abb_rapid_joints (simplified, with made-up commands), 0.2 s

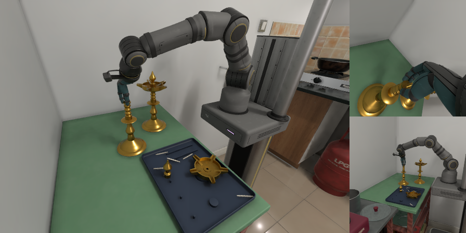R joints -26 39 -36 77 -16 67 91, 556 -87 222, 0 0 -100, 5 -100 0, 19, tips 9 25 103, 19 53 105, 3 60 105. Torso joints 575. Base. Camera 664 483 467, -44 -76 -48, -88 48 4
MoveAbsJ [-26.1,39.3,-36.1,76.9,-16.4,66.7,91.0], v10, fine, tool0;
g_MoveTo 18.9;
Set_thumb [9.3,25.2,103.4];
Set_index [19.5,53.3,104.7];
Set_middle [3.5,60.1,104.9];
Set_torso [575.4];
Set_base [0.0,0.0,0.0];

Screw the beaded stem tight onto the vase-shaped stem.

MoveAbsJ [-26.1,39.9,-36.1,76.1,-15.8,67.9,92.0], v20, fine, tool0;
g_MoveTo 4.5;
Set_thumb [15.5,44.7,95.8];
Set_index [17.0,40.8,99.7];
Set_middle [3.3,50.6,101.9];
Set_base [0.1,-0.1,0.0];
